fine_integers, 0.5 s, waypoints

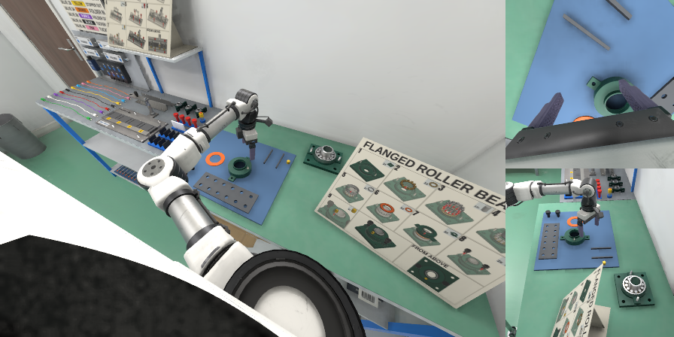R 725 291 923, 0 0 -100, -72 -70 0, 103. Base. Head 26 50. Camera 239 34 1439, 58 28 -77, 44 -90 0
72522,29115,92317,28910,-12231,77,10325,0,0,0,4511,8714

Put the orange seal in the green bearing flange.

66129,41975,90527,28939,-12218,18,10325,-16,11,1,4486,8706
